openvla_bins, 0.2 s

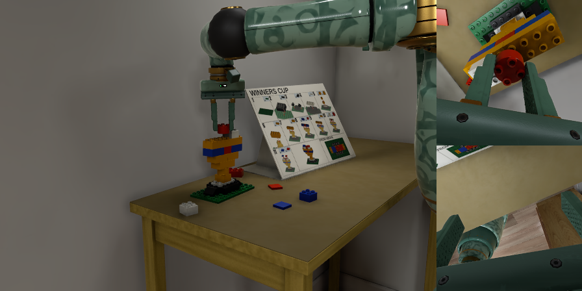R 535 -332 1340, 2 98 19, 81 -13 57, 110. L 13 -51 1045, 3 98 21, -100 4 -8, 31. Base. Camera 1134, -2 -98 -19

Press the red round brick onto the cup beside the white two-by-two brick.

128 128 128 128 128 128 255 128 131 129 127 128 127 49 128 128 128
